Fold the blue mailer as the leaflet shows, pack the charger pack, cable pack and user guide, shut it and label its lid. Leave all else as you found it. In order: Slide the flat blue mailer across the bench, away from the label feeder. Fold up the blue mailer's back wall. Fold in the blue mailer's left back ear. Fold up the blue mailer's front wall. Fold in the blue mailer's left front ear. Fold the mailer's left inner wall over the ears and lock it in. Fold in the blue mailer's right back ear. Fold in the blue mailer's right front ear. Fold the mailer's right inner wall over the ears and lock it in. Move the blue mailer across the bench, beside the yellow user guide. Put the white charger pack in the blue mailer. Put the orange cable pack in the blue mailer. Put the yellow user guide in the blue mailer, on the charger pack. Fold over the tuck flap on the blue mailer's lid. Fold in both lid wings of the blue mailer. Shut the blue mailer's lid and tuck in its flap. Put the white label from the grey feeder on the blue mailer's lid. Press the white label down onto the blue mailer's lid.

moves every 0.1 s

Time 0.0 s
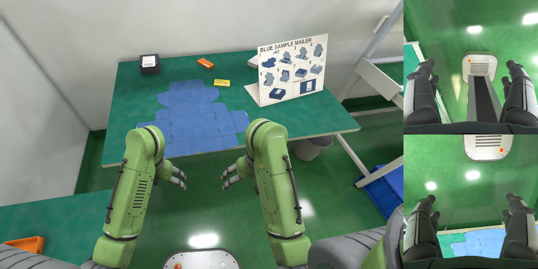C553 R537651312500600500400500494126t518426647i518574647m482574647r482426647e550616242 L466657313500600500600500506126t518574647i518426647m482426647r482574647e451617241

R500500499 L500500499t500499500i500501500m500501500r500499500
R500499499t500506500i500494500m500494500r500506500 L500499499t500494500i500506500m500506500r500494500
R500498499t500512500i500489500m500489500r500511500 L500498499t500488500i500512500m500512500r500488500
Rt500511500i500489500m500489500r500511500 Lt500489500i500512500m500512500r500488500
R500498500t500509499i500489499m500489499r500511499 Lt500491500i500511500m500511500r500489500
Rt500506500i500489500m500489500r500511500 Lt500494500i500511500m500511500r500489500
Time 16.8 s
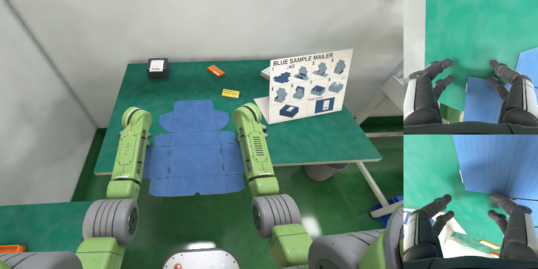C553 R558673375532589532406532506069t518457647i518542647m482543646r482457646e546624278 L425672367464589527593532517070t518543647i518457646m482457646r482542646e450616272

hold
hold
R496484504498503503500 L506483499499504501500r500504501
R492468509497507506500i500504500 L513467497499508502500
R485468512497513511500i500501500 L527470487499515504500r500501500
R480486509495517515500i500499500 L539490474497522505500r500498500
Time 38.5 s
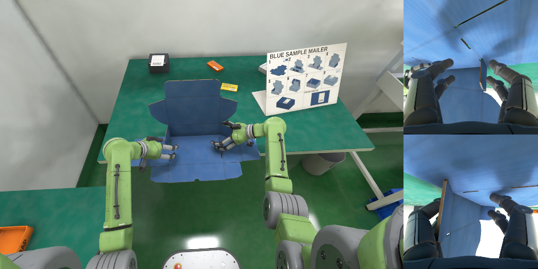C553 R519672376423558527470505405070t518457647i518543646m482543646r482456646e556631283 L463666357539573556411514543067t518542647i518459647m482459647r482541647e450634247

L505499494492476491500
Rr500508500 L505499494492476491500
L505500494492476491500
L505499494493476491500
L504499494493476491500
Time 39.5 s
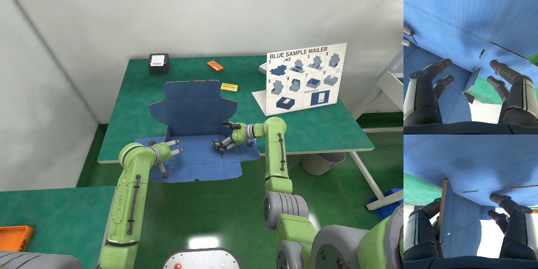C553 R519672376423558527470505405070t518457646i518543646m482543646r482457647e555631283 L466665352518578560410538477070t518543647i518457647m482457647r482542646e451632239

Rt500502500
hold
L501501501
L501501502
hold
Ri500496502r500506500
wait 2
L502500498497490496500
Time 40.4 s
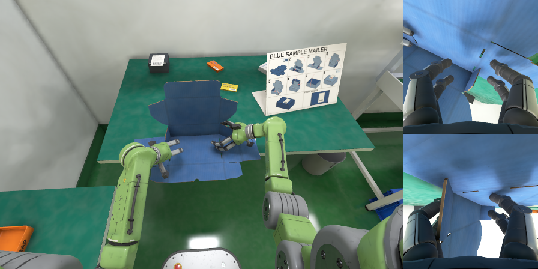C553 R519672376423558527470505405070t518457646i518543647m482543646r482457647e555631283 L466665352518578560411538477070t518543647i518457647m482457647r482542646e451632240

R499516496 L504500496494481493500
L505499494492476491500
Ri500497501 L505499494492476491500
L505499494492475491500e501497506
Rr500506499 L504499494492476491500e501498507
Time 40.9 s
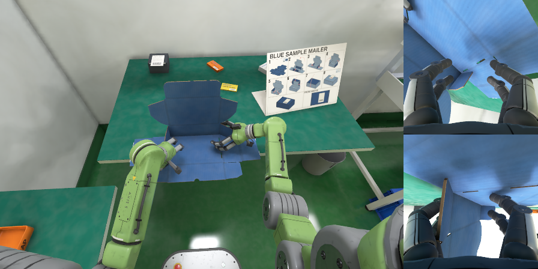C553 R519672376423558527470505405070t518457646i518543646m482543646r482457647e555631283 L468665348507584554436545438070t518543647i518457647m482457647r482542646e451630240

L504499494492476491500
L505499494492476491500
L506500493493475491500
L506500491493475491500
L505501489493475491500
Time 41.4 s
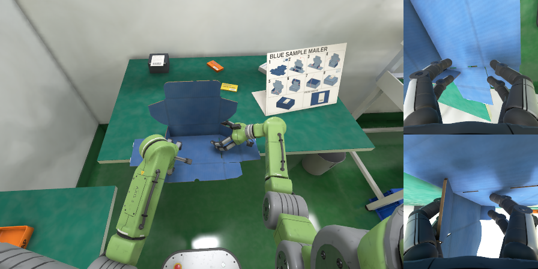C553 R519673376423558527470505405070t518457646i518543646m482543646r482457646e555631283 L470664343499590544476543413070t518543647i518457647m482457647r482542646e452627243

L506502486494476491500
Ri500497502r500506500 L509507477498479492500
L512513468502483493500
L511527468505491496500
L508537478505497499500
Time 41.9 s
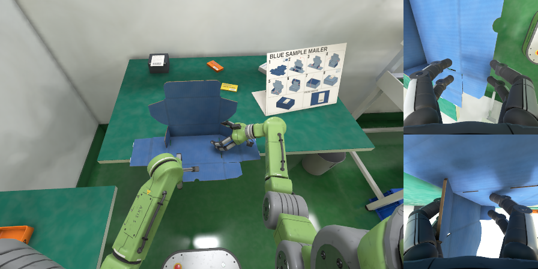C553 R519672376423558527470505405070t518457647i518543647m482543646r482457647e555631284 L475672330497589545506545411070t518543647i518457647m482457647r482542646e449626234

L503528501503500500500
L500508521
L499487525498500500500
L500474518495500500500
Rt500503501 L500467517t500498500i500502500m500502500r500498500
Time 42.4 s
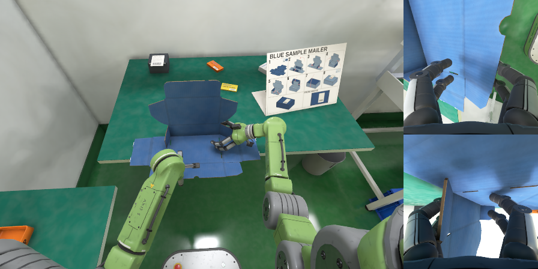C553 R519672376423558527470505405070t518457647i518543647m482543646r482457647e555631283 L475672336497590544506544410076t518549646i518457647m482457647r482544646e450627238

L500468520t500491500i500508499m500508499r500491500
Ri500498501 L499473526t500485499i500516498m500516498r500483498
L499478531t500481499i500521497m500521497r500477497
Rt500503499 L499484534t500491500i500511499m500511499r500483498
L496490533499500500500t500491499i500508499m500508499r500484498
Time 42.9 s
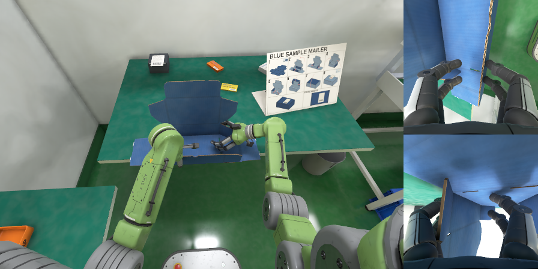C553 R519672376423558528470505405070t518457647i518543646m482543646r482457647e555631283 L475660348497591542506543410043t518534646i518475645m482475645r482533646e454624251

Rt500503499r500507499 L482499515i500502501m500502501r500489499
Ri500498502 L466506494498500500500t500497500i500499501m500499501r500492500
L456512480498500500500i500496501m500496501r500497500
L454512478498500500500t500502501i500491501m500491501r500505501
Rr500507500 L455513478498500500500t500507501i500487501m500487501r500512501
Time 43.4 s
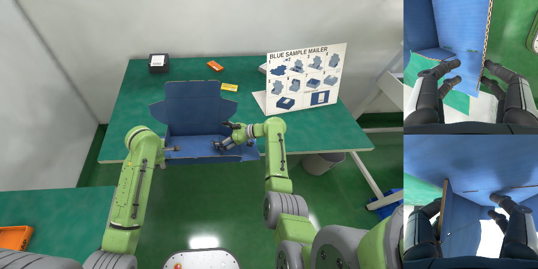C553 R519672376423558527470505405070t518457646i518543647m482543646r482457646e556631284 L457664345498592539507539408044t518532646i518472646m482472646r482529646e452624247

L458511483498500500500t500514500i500483501m500483501r500520500
L473504502498500500500t500514500r500514500
L489496522t500507500r500507500
Rr500507500 L498490535i500497500m500497500r500501500
L500490536t500497500r500499500
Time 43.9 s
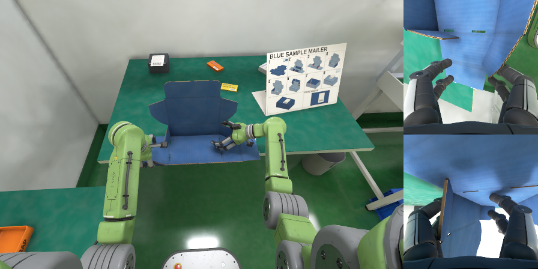C553 R519672376423558527470505405070t518457646i518543647m482543646r482457647e555631283 L447663351498593537507537407073t518547647i518457647m482457647r482544647e451624251

Ri500498501 L507494533t500496500
L516498528
L526501516t500496500
L533502502t500496500
L534503489e507504490
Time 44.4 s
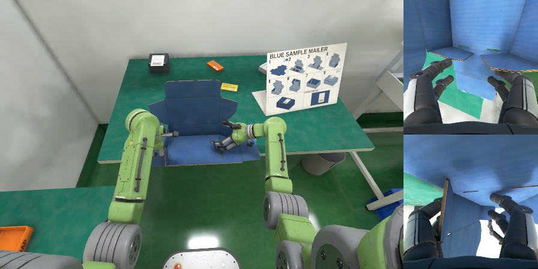C553 R519672376423558527470505405070t518457646i518544646m482543646r482457647e556631283 L458662358497593537507537407069t518542647i518457647m482457647r482543647e453622261

Rr500506500 L532502482e505505484
L530501479e504504483
L528501481t500501500e503501484
L518501487e502500490
L504501497t500502500e500500497
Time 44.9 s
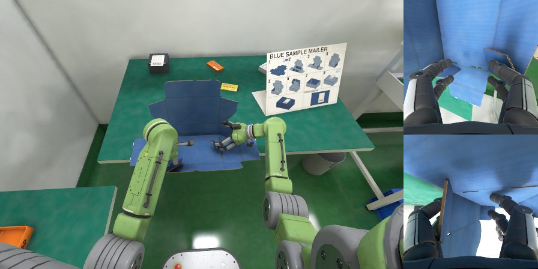C553 R519673376423558527470505405070t518457646i518543646m482543646r482457647e555631283 L470663350497593538507538408067t518540647i518457647m482457647r482543647e454623254

Ri500497502 L481499507t501503500e498500504
L462497514e495499508
Rr500506499 L452497514500497500500t500503500e493499509
L449499511500493500500t500501500e492499507
L449503504499488500500e492500504
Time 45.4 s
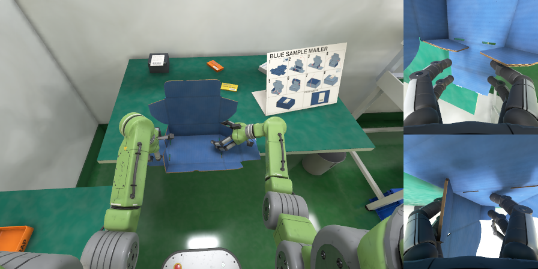C553 R519672376423558527470505405070t518457646i518543646m482543646r482457646e556631283 L450661355496593537513537408070t519543646i518457647m482457647r482543647e452622257

Rt500502501 L449505500499484501500e493501501
L449507498499482501500e493502501
L449507497499483501500e492501502
Rt500502500r500506500 L449508496499483500500e492501503
Re498505493 L450509495500485500500e491503504
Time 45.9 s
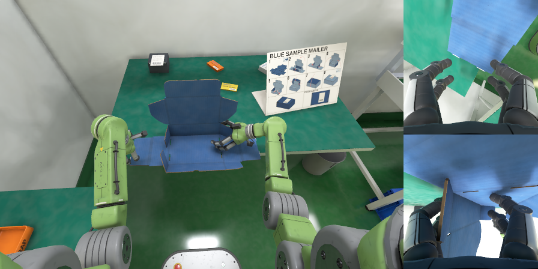C553 R519672376423558527470505405070t519457647i518543646m482543646r482457646e555631283 L423665353486593533539536415070t519543646i518457647m482457647r482543647e448622259

L453514491500489501500
L458518487500494501500
Rt500502499 L474513490
hold
hold
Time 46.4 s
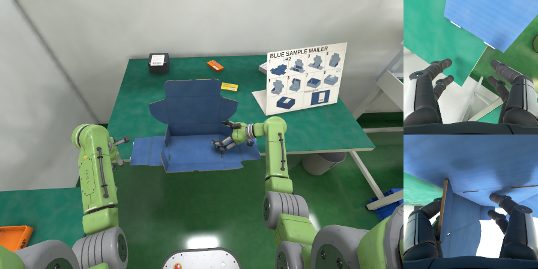C553 R519672376423558527470505405070t519457647i518543646m482543646r482457647e556631283 L409670349483593532546536419070t519543646i518457647m482457647r482543647e445625258

L501501501
L501503501
L503515501499501501500
L508525501
L519520502
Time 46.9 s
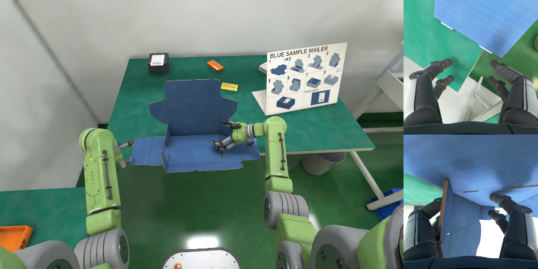C553 R519672376423558527470505405070t519457646i518543646m482543646r482457647e556631283 L410675349482593531544536418070t519543646i518457647m482457647r482543647e445626257

L528504504
L524484504
L515469504t500499500
L509462503
Rr500507500 L509462503
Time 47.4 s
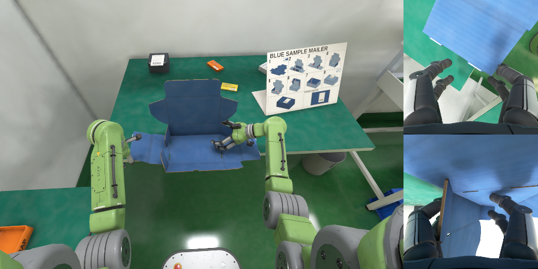C553 R519672376423558527470505405070t519457646i518543646m482543646r482457647e555631283 L420665350482593531544536418072t519545646i518457647m482457647r482543647e447624257

Rt500503500 L515465503
L521468503t500497500
L528476503
L533485503t500496500
L537496502500501500500
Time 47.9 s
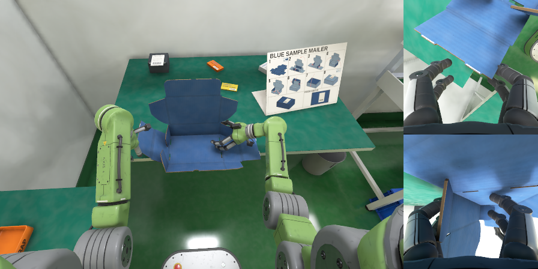C553 R519672376423558527470505405070t519457646i518543646m482543646r482456647e556631283 L433653351482593531544536418070t518543646i518457647m482457647r482543647e449618258

Rt499503500i500498502 L537504499502503501500
L532503491506507502500
L526499483508510503500
Rt500503500 L519500478506508502500
L515506477t500501500
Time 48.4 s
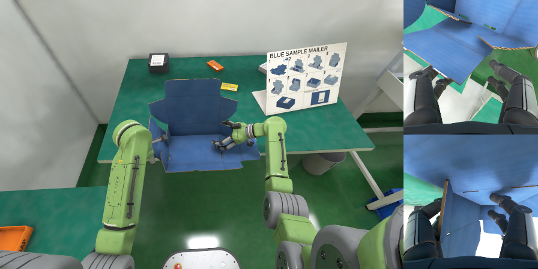C553 R519672376423558527470505405070t518457647i518543647m482543646r482457647e555631283 L446653345483589542533545417069t518541646i518456647m482457647r482543647e451621246

Rr500508499 L513510477t500502500
L513512479i500501500
L513516483
L515520488
L518520493i500501500
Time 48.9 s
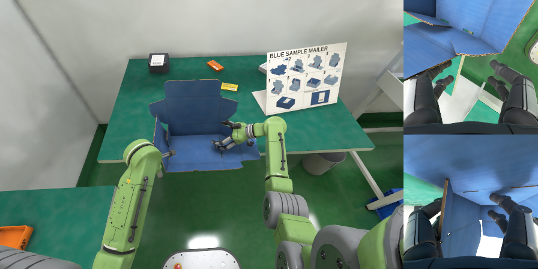C553 R519672376423558527470505405070t518457647i518543647m482543646r482457647e555631283 L454661335483589542533545417070t518543646i518457647m482457647r482543647e450623236

L520515499
L517507508
Ri500498501 L513498517i500501500
Rt501503500 L507491523
L502487525
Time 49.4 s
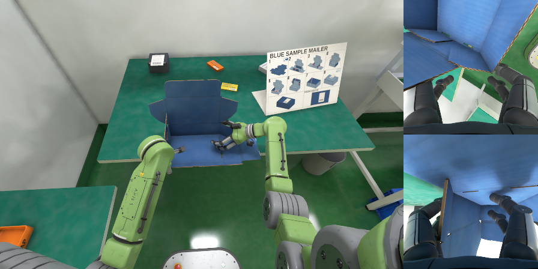C553 R519672376423558527470505405070t518457647i518543647m482543646r482457646e555631283 L460662340483589542533545417070t518544646i518457647m482457647r482543647e451623241

L499484524
L499483522t500498500
L500488515
Rr500506499 Lt500495500
Rt499502500r500506500
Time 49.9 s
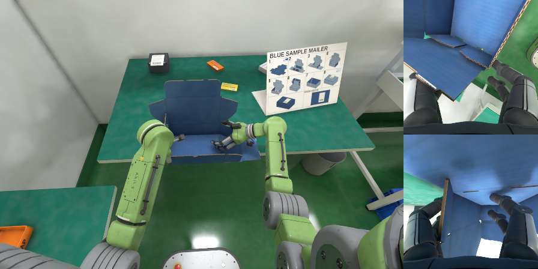C553 R519672376423558527470505405070t519457647i518543646m482543646r482457646e555631283 L460656348483589542532545417072t518546647i518457647m482457647r482543647e453621250

L500500501t500494500
L501500501
L506499503500504500500t501494500
L511498505501509500500
Re498504494 L511498505501513500500t501494500i500500499e500506500
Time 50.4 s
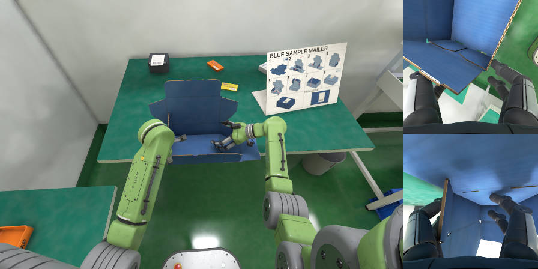C553 R519672376423558527470505405070t518457647i518543646m482543646r482457647e556631283 L462656349486589543525545415070t519544647i518458647m482457647r482543647e454621250

L507499504502515500500t500498500i500503500m500503500r500497500
L505500503502516500500t500499500i500505500m500505500r500492500
Ri500498502 L504502502502517500500t500500499i500510500r500494500
L504503501502518500500i500505500m500505500r500495500
L503504500501518500500i500505500m500505500r500495500
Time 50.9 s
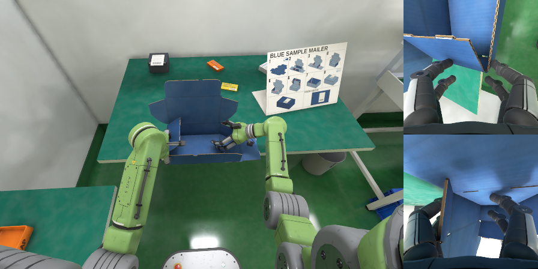C553 R519672376423558527470505405070t518457647i518543646m482543646r482457647e556630283 L464655350498588548504548413069t519544646i518459647m482462647r482537647e453624247

L503504500499518501500i500505500m500505500
L503504500498518501500t500500501
L504505501497517501500
L504505501496517501500i500505500
L504505502495516502500
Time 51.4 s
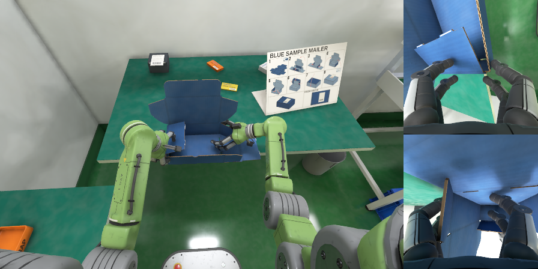C553 R519672376423558527470505405070t518457647i518543647m482543646r482457647e556630283 L465657350511589544477546414068t519544647i518460647m482466647r482533647e452624249

L504504502495516502500i500505500
L504505502494516502500i500505500
L504505502494516503500i500505500
Rr500506500 L505506503493514504500t500501500i500505500
L505508503491512505500t500495500i500507499m500507499r500493499
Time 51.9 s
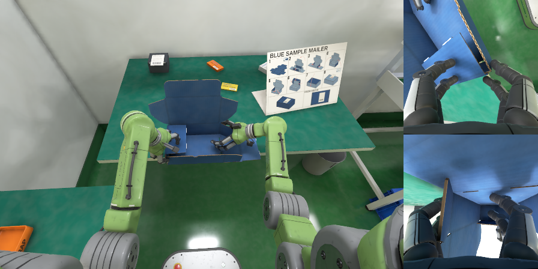C553 R519672376423558527470505405070t518457647i518543647m482543646r482457647e555630283 L467658350517593532453536420064t519544647i518464647m482467647r482533647e452622257

L505511503488509507500t500485498i500520496m500521495r500479495
L504516503486507509500t500475495i500530490m500533489r500468489
Rt501503499 L504520503485504510500t500474494i500529489m500535488r500470488
L503520503486503509500t500486497i500512496m500524493r500485495
Rr500507499 L504522503487501508500t499497500i500492504m500511498r500495500
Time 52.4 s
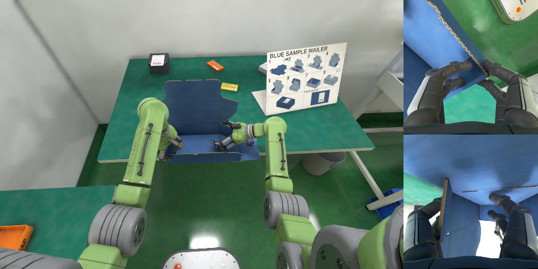C553 R519672376423558528470506405070t519456646i518541647m482543646r482456647e555630284 L468662351504599510438510422018t519528645i518494638m482479643r482518642e455616271

L503527503488499507500r500494499
Ri500501501 L502526502t499490498i500501500m500521493r500482494
Rt499505500 Lt500487497i500510496m500524492r500477492
Rr500508499 L497515500497497500500
L497515500m500525491r500476491
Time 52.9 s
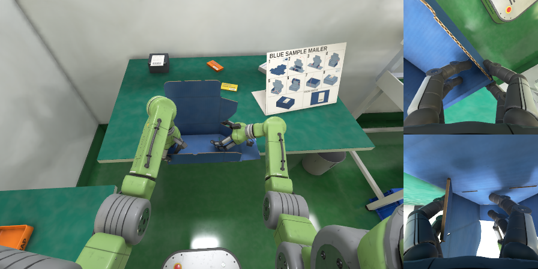C553 R518672377423558528470506405069t519456646i518542647m482543646r482456646e555630284 L469665352499600503437501422018t519529645i518495638m482476643r482521643e457615276

Ri500501501 L496515500i500501499
L496515500i500499500
Ri500502501 L495514499i500499501
Rr500508500 L494515499r500478492
L494518500
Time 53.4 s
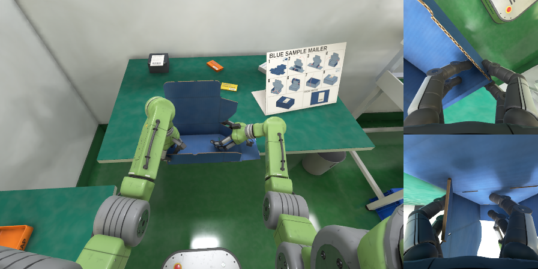C553 R518672376423557528470506405069t518457646i518542646m482543646r482457646e555630284 L468665351500600503437502423016t519527645i518495639m482475643r482519643e456615275

Rt499504500 L495521500
L495524500
Rt500504501i500503502 L495528500
L495531500t499491497
Rt500505500 L495532501m500528492
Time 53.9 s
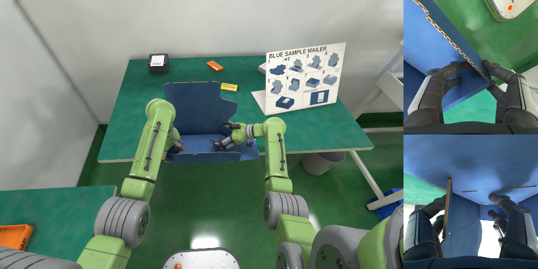C553 R518672377423557528469506405069t518456647i518541647m482543646r482457647e555631285 L468667352499600504436503423015t519526644i518495639m482474642r482520643e456616275

Ri500504501
Ri500505501
hold
Ri500505500
Ri500505500
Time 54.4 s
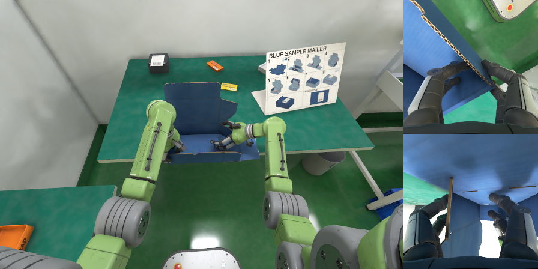C553 R518672377423557528470506405068t518457647i518542647m482543646r482458647e555631285 L468669352499600504436502423015t519526644i518495639m482472643r482520643e456617276

Ri500506500 L498518501
L502512501
L503510501t499495499i500496501m500524494r500484495
Rr500505499 L503509501t499501502i500484506m500510500r500497501
L502509500t499505502i500475507m500497502r500509503
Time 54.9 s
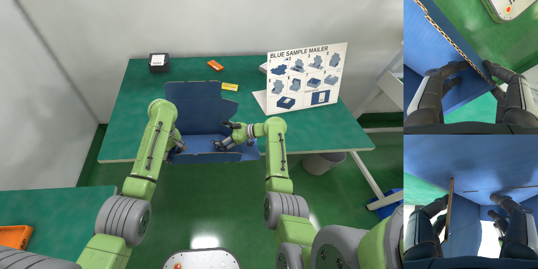C553 R519672376423558528470506405069t518458647i518543646m482543646r482459647e556630283 L469668351499600502437501423021t519528645i518491641m482474644r482522643e457616275

Rt500503500 L502507500t500506502i500476506m500493503r500512503
Rt500502500i500504502r500505500 L501505500m500492503r500511503
Rr500504500 L500499501t500503501m500493502r500509501
L499498500r500503500
Ri500502502r500504500 L499497500501499499500t500499500r500499499
